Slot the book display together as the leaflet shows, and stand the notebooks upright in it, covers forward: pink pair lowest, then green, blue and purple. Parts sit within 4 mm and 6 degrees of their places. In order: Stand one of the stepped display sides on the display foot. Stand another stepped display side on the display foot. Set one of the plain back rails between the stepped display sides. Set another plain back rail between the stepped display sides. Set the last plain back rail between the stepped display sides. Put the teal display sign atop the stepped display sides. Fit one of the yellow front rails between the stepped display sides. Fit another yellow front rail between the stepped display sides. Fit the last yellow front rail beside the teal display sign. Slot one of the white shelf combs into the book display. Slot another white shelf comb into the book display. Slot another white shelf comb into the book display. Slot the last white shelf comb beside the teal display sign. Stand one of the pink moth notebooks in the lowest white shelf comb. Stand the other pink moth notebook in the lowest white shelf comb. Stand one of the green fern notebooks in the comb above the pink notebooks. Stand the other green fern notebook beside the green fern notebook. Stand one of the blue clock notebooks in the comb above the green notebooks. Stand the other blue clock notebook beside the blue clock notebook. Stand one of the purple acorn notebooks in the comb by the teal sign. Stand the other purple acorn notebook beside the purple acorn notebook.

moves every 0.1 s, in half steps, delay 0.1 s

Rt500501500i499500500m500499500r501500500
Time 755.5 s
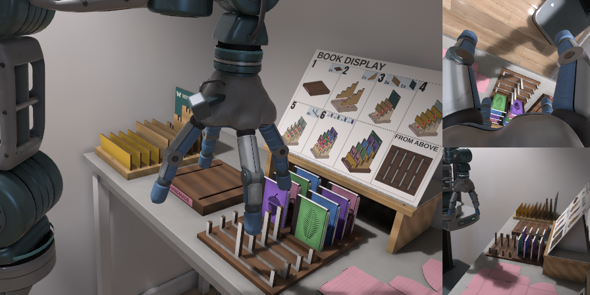C521 R508560367500600500465500594160t500407658i593500658m500593658r407500658e438504366

R500500500500508500500t500512500i488500500m500488500r512500500
R500500500500522500500
R500500500500530500500t500511499i489500499m500489499r511500499
R500500500500532500500t500511499i490500499m500490499r510500499
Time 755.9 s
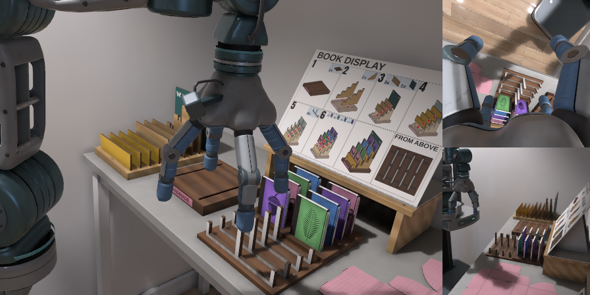C521 R508560367500600500474500597145t500418658i583500658m500583658r417500658e438504366

R500498500500534500500t500512500i489500500m500489500r511500500
R500498500500534500500t500512500i488500500m500488500r512500500
R500498500500532500500t500513500i488500500m500488500r512500500
R500500500500532500500t500512500i488500500m500488500r512500500e498500498
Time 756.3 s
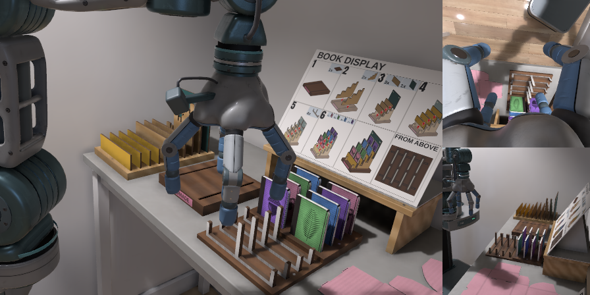C521 R508560367500600500499500600118t500432657i570500658m500570658r430500658e437504367

R500500502500532500500t500512500i488500500m500488500r512500500
R500498500500532500500t500512500i488500500m500488500r512500500
R500500500500524500500t500512500i488500500m500488500r512500500
R500500500t500512500i488500500m500488500r512500500
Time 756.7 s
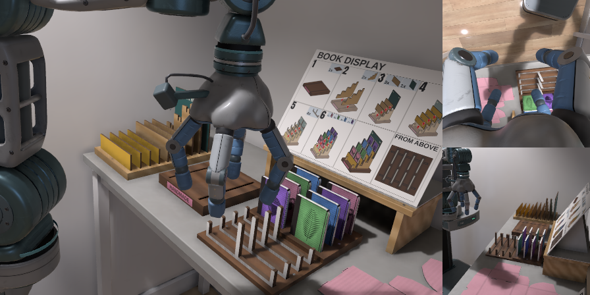C521 R508560367500600500523500597085t500450657i554500658m500554658r446500658e437504368

R500498500500502500500t500512500i488500500m500488500r512500500
R500498500t500512500i488500500m500488500r512500500
Rt500512500i488500500m500488500r512500500
Rt500512500i487500500m500487500r513500500
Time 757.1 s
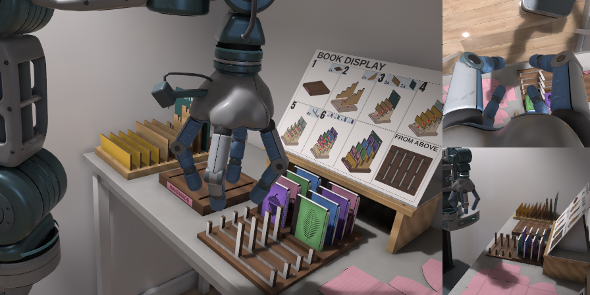C521 R508560367500600500524500597056t500465658i540500658m500540658r460500658e437504368

R500498500t500512500i487500500m500487500r513500500
R500486500t500511500i487500500m500487500r513500500e500486498
R500470500t500505500i488500500m500488500r512500500e500468498
R500454500t500504500i494500500m500494500r506500500e500456500
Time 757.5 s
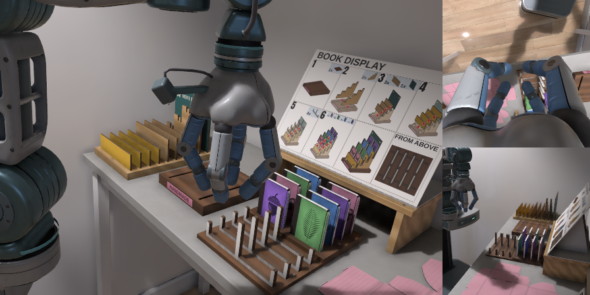C521 R508558367500600500524500597030t500478658i527500658m500527658r473500658e437503368

R500446500i498500499m500498499r502500499e500456502
R500448502t500505498i495500497m500495497r505500497e502458502
R500454502t500501500i498500500m500498500r502500500e502458500
R500458500e502458500
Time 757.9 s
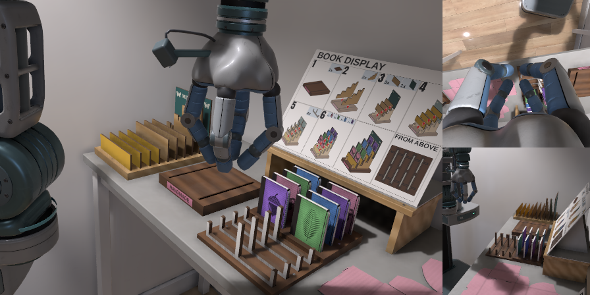C521 R508547367500600500524500597020t500482657i521500656m500521656r479500656e437494368

R500460498t500498501i500500501m500500501r500500501e500458500
R500462500e500458498
R500470500e500458498
R500486500e500474498
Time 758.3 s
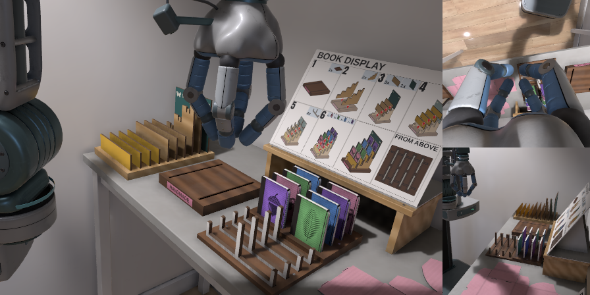C521 R508539367500600500524500597021t500480658i520500657m500520657r480500657e437485368

Re500492500
hold
hold
hold
hold
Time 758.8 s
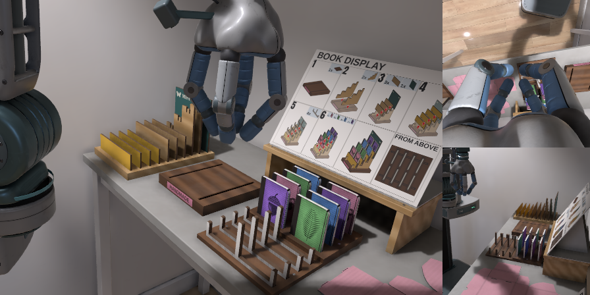C521 R508538367500600500524500597021t500480658i520500657m500520657r480500657e437482368

B508500506
B522500517
B537501530
R505502507 B548502539
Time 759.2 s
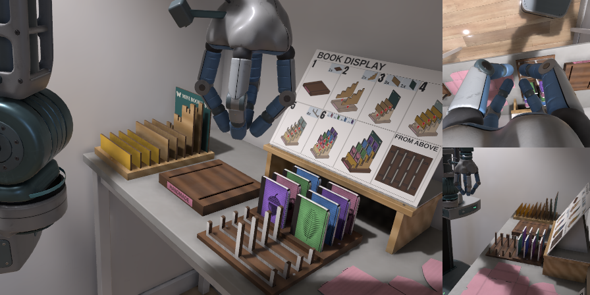C521 R514538373501600500521500598021t500480658i520500657m500520657r480500657e441482370

B553502542
B551502539
B543501533
B530501523
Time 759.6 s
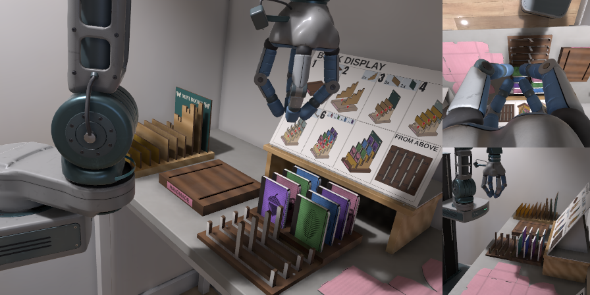C521 R535538399500600500509500600021t500480658i520500657m500520657r480500657e462482387

R496498496 B515500511
hold
hold
hold
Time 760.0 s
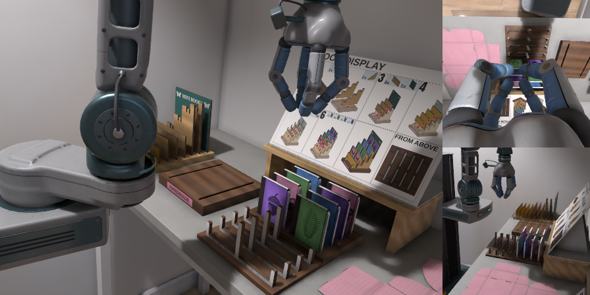C521 R540538406500600500506500600021t500480658i520500657m500520657r480500657e469482393

hold
hold
hold
R492500519
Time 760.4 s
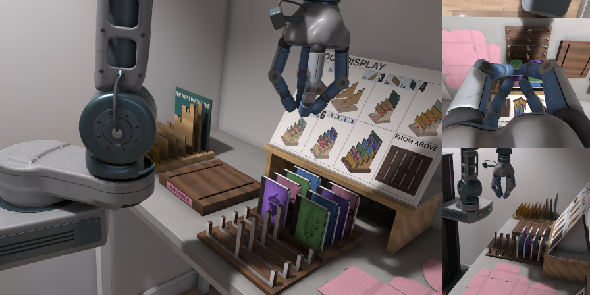C521 R540538406500600500506500600021t500480658i520500657m500520657r480500657e469482393

R481498542
R470496567
R465494583500500498500
R461494594
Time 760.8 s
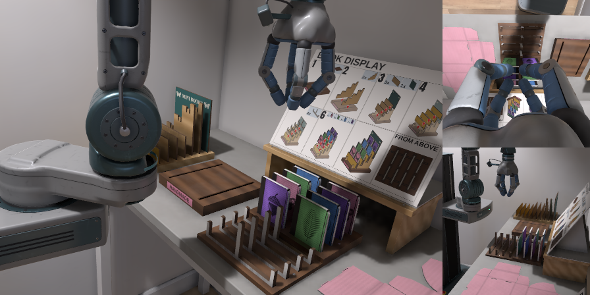C521 R535538416500600500506500600021t500480658i520500657m500520657r480500657e467482395

R459498598502500498500e478502538
R459504602502500496500e470502553
R459508602e472502551
R457512602500500498500e484502538
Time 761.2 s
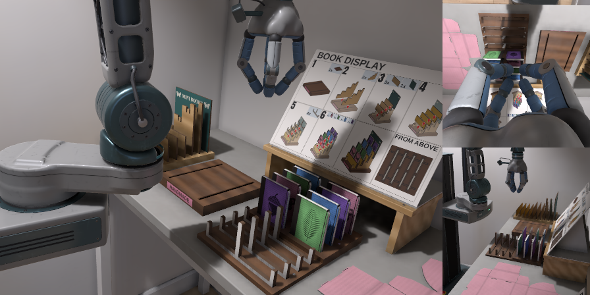C521 R526538437503600501506499600021t500480658i520500657m500520657r480500657e461482403

R457514598500500498500
R457516598502500496500
R455516600502500496500
R455516600502500496500
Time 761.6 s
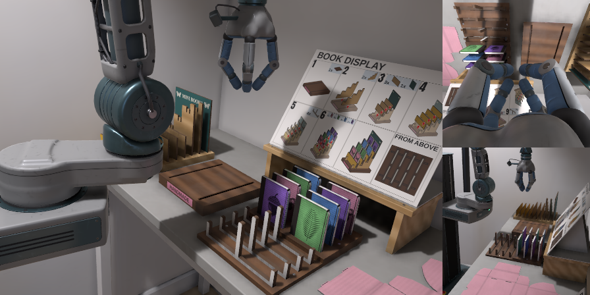C521 R516542461506600502506498600021t500480658i520500657m500520657r480500657e459482412

R457518600505500494500
R455520598505500494500
R453524593507500495500
R453528593507498495500
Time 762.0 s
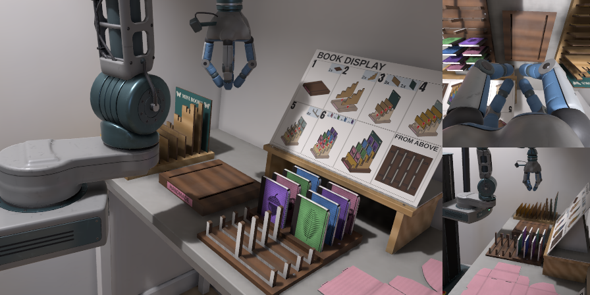C521 R507546479509600504506495600021t500480658i520500657m500520657r480500657e458482418

R453530593507498495500
R453532593507500495500
R451532593506500497500
R452534591506500497500
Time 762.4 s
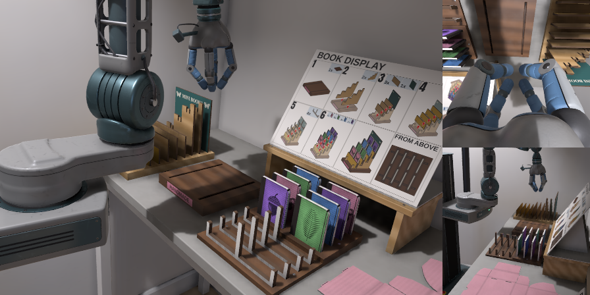C521 R497552499513599508506491599021t500480658i520500657m500520657r480500657e458482428

R454536591506500497500
R454538591507500495500
R454540589507500495500
R454542586506500497500
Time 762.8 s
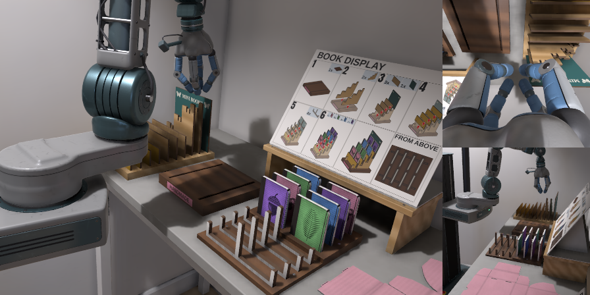C521 R487560519516598511506488599021t500480658i520500657m500520657r480500657e457482442

R459544582506500497500
R466548571506500497500
R474550555
R484548532504500498500
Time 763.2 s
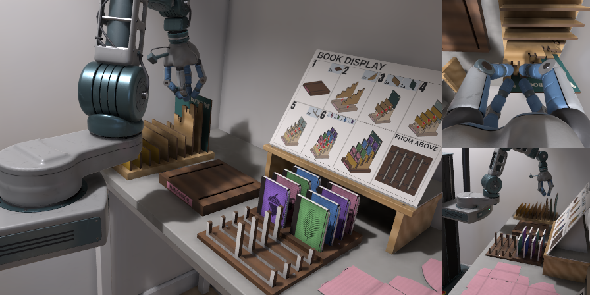C521 R478571536518597515506484599021t500480658i520500657m500520657r480500657e453486460

R494546513
R500540502
R502532500
R500518500
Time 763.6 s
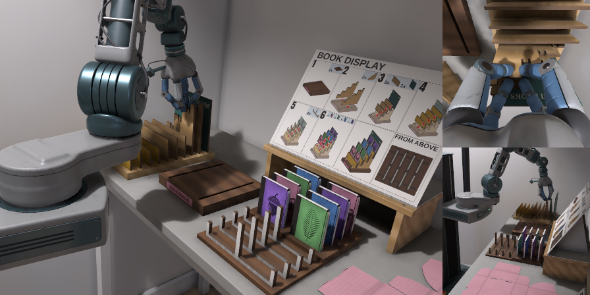C521 R477579538518597516506483598021t500480658i520500657m500520657r480500657e453487463

R500506500
R500500498
hold
hold
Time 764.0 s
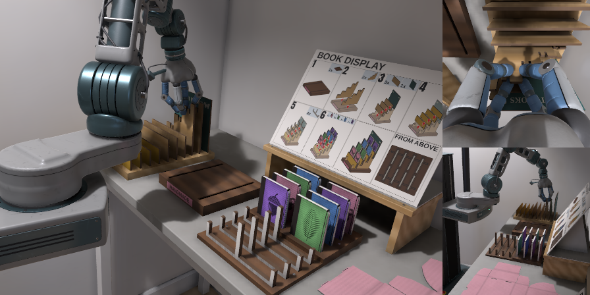C521 R477581538518597516506483598021t500480658i520500657m500520657r480500657e453487464

hold
Rt500505500i495500500m500495500r505500500
hold
Rt500506500i495500500m500495500r505500500
Rt500501500i495500500m500499500r501500500
Rt500509495i487500493m500486493r514500493
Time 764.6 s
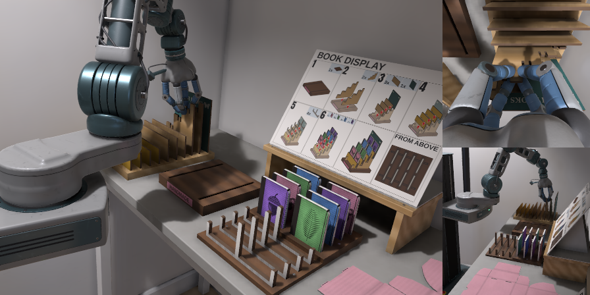C521 R477581538518597516506483598014t500484658i516500658m500517658r483500658e454487464

Rt500518489i474500484m500473483r527500483
Rt500524484i466500474m500464473r536500473
hold
R500486500m500466475r534500475
R500466500t500521486i469500476
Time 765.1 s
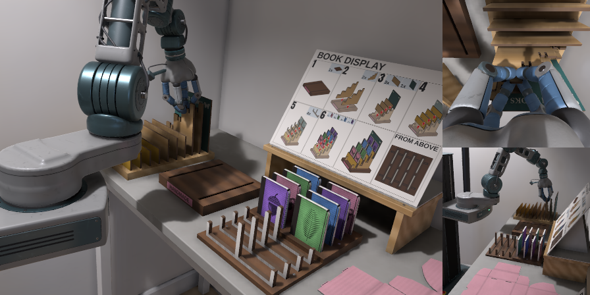C521 R477581538518597516506483598007t500487656i512500656m500514656r486500656e454487464

R500442498500498500500
R501420494500494500500
R500408482500488500500
R498402466500478500500
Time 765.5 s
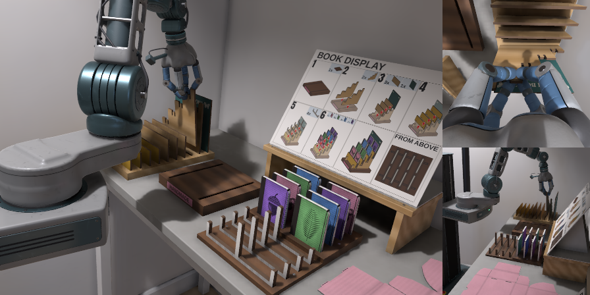C521 R477567537517597516503483599007t500488655i512500656m500514656r486500656e453485460

R499414452498470502500
R502434446496466502500
R508454445496464502500
R512468447496462502500
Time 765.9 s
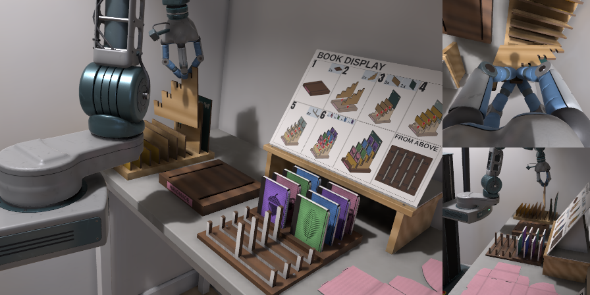C521 R477550526512597519478484596007t500488655i512500656m500514656r486500656e454482443

R520478450496462502500
R525488454498462502500
R533498459498462502500
R540506464496462500500
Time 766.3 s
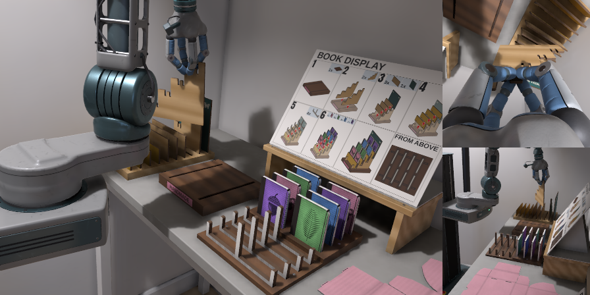C521 R481547517507598520455486588007t500488655i512500656m500514656r486500656e456482436

R545514471496462500500t500520487m499467475
R547522475496462500500
R545526479498464500500
R540528482498464500500
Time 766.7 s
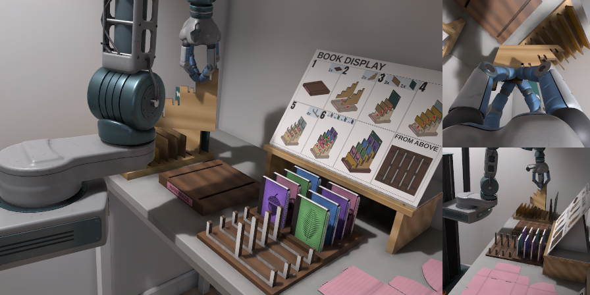C521 R492551511502598518430488570007t500488656i512500656m500513656r486500656e463482432

R534530488498464500500
R527532491498462500500
R521530492498462500500
R515530494498464500500
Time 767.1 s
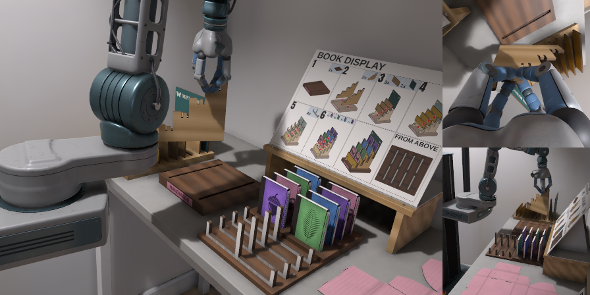C521 R497557508497599516415489551007t500488656i512500656m500513656r486500656e467482434

R511528495498464500500
R508528497498462500500
R508530497498462500500
R506534497498464500500
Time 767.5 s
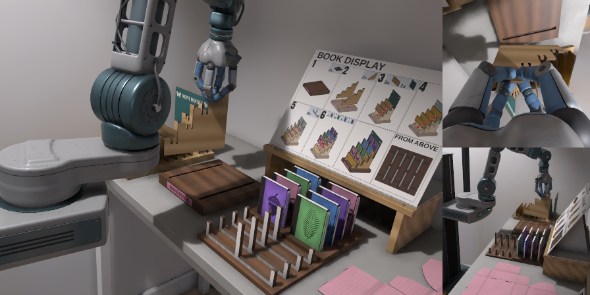C521 R499564508493599514404490526007t500488656i512500656m500513656r486500656e471483436

R504534496498472500500
R500532498498484500500
R500524500t500519488i469501476m499467475r534501475
R500510500500498500500
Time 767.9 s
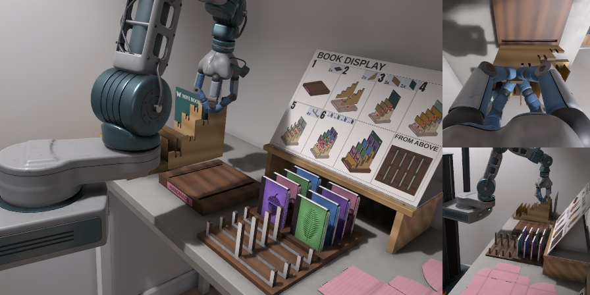C521 R500571507491599511401490509007t500488656i512500656m500513656r486500656e474485439

Ri468501476m499467475r534501475
Ri468501476m499467475r533501475
Ri468501476m499467475r533501475
R502502498i468501476m499467475r534501475
R503504494i468501476m499467475r533501475
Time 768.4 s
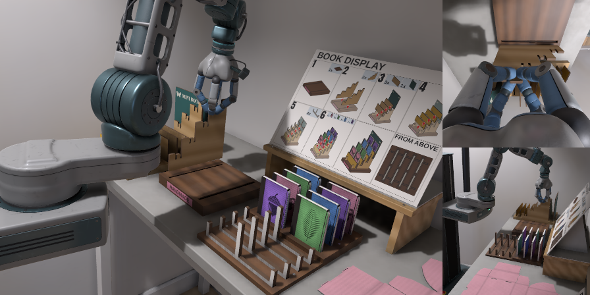C521 R500571507491599511401490508007t500488656i512500656m500513656r487500656e474485439

R503506492i468501476m499467475r533501475
R503506490i468501476m499467475r533501475
R505508492500502500500i468501476m499467475r534501475
R505508492i468501476m499467475r534501475
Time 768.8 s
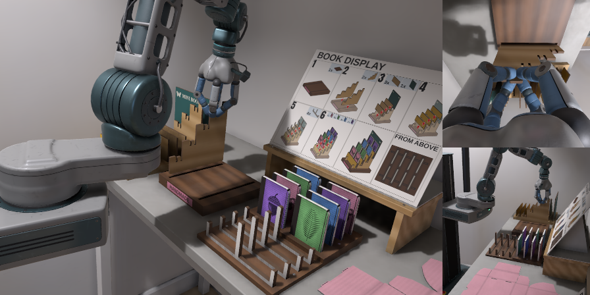C521 R501573505491599511401490508007t500488656i512500656m500513656r487500656e475485439

R502508496i468501476m498466475r534501475
R500508498i468501476m498466475r534501475
R500510500i468501476m498466475r534501475
R500512500i468501476m498466475r534501475
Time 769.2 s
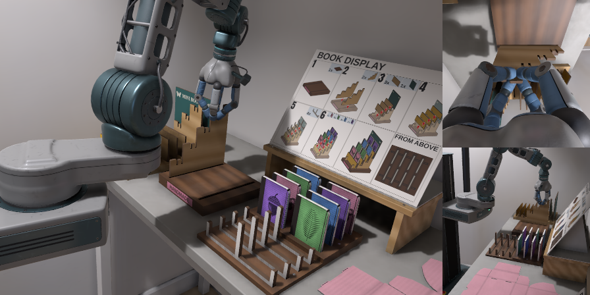C521 R501575505491599511401490509007t500488656i512500656m500513656r487500656e475485439

R500512500t499519489i468501476m498466475r534501475
R500512500i468501476m498466475r534501475
R500510498i468501476m498466475r534501475
R500510498i468501476m498466475r534501475
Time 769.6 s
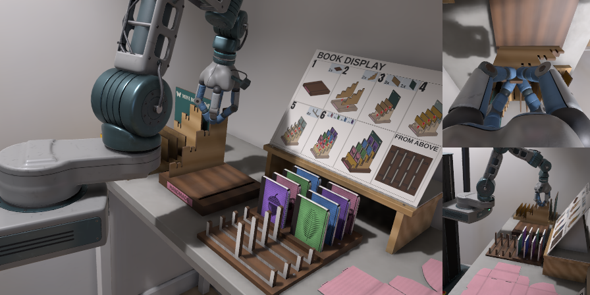C521 R501578505491599511401490509007t500487656i512500656m500513656r487500656e475485439

R500508500i468501476m498466475r534501475
Ri468501476m498466475r534501475
Ri468501476m498467475r534501475
Ri468501476m498467475r534501475
Rt499517490i471501479m498469478r531501478
Rt500508496i486501492m499485492r515501492
Rt500499500i501500500m500501500r499500500
Rt500497500i502500500m500503500r497500500
Rt500496500i504500500m500504500r496500500
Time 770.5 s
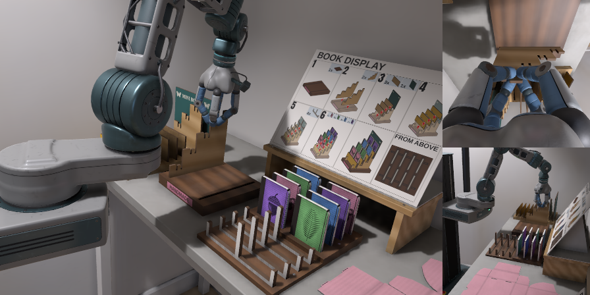C521 R501579505491599511401490509009t500486656i514500656m500514656r485500657e476486440

hold
R500500500t500498500i503500500
Rr499500500
Rt500498500i502500500m500502500r498500500
R500486500t500497501i503500501
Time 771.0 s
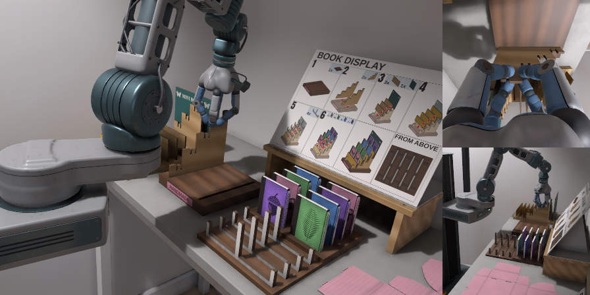C521 R501579505491599511401490509017t500482656i518500656m500518657r482500657e476486440

R500466502500502500500t500497501m500503501r498500501
R497456506500514498500i502500501r498500501
R495456510502526498500
R492460515504534500500i501500500
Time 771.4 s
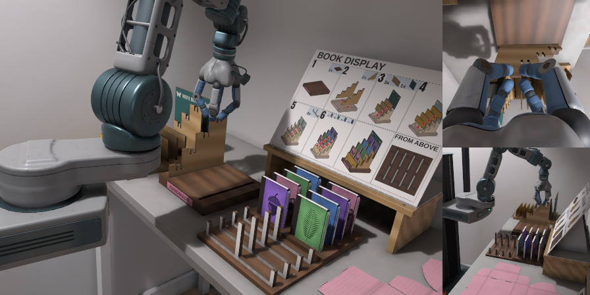C521 R501573505492599511401491513022t500479657i520500657m500521657r479500657e474485438

R492464517506538501500t500499500
R492468519504538498500
R489470523504536498500
R487470529506536501500
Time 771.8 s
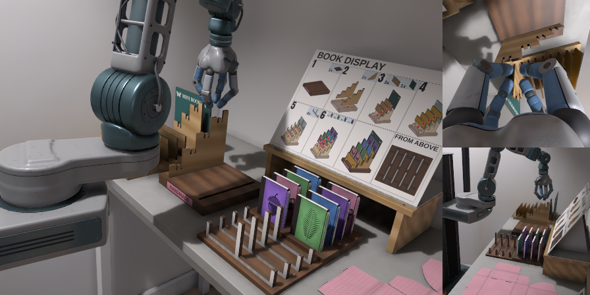C521 R499565509497599516408490538024t500478657i521500657m500521657r479500658e470483436

R484472534506536501500
R481476542506536501500
R477482548506536501500
R476488552506536501500
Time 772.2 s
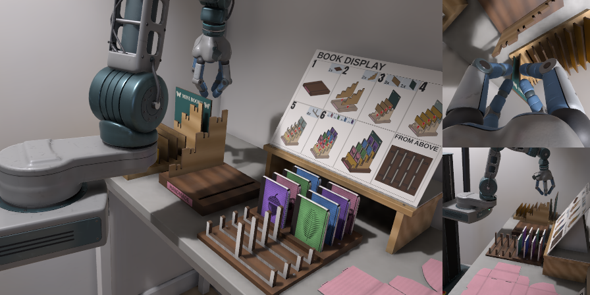C521 R496559516501598521422488561024t500478657i521500657m500521657r479500658e467483438

R474494551504536500500
R474500549504536498500
R477508546504536498500
R479514542504536498500
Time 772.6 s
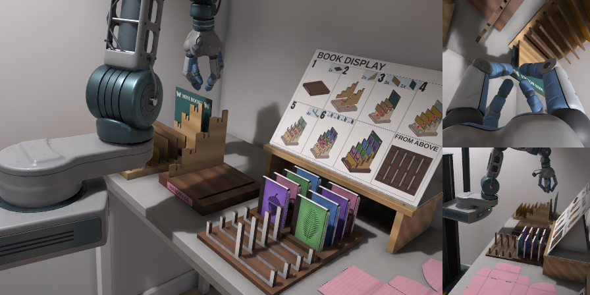C521 R491558527507597523441486579024t500478657i521500657m500521657r479500658e463483445

R482518538504536500500
R482522534504536500500
R485526529504538498500
R485530527504538498500
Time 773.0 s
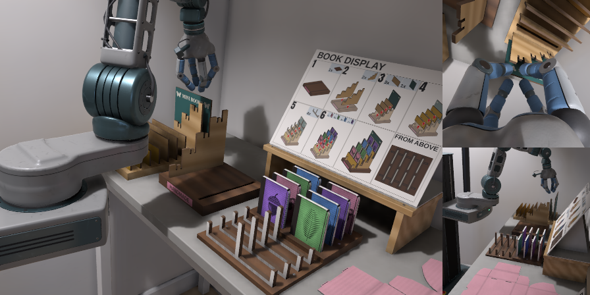C521 R487562535513597523464483592024t500478657i521500657m500521657r479500658e459484452

R487534525504536500500
R489538523504536500500
R490542521504536500500
R490544517502528500500
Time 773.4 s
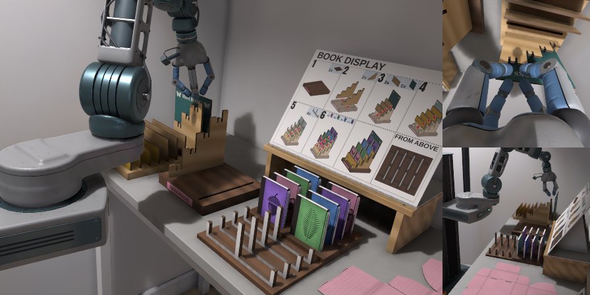C521 R484570541519596520494480598024t500478657i521500657m500521657r479500658e455487462

R495546511502516498500
R500542504502508498500
R498534500500502500500
R498522498
